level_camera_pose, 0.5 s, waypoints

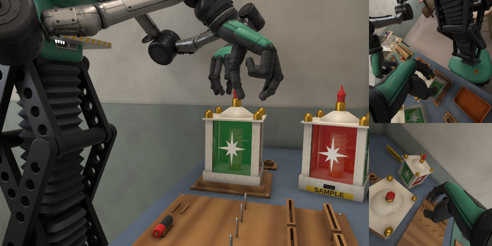R 131 15 576, 0 100 1, 99 0 -17, 26, tips 15 26 124, 24 67 126, 6 67 125, -10 40 66, -21 39 60. L 105 12 789, 1 100 0, 69 -1 72, 26, tips 15 -26 124, 24 -67 126, 6 -67 125, -10 -40 66, -22 -39 59. Base. Camera 1028, 0 13 99, 100 0 0
R533504394500600501599500483026t500500500i500500500m500500500r500500500l500500500 L526503447501600500569499572026t500500500i500500500m500500500r500500500l500500500 B500500500

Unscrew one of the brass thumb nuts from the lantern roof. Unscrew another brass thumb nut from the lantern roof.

R537507403500600501598500482026 L521507437501600500589499546026r500500501
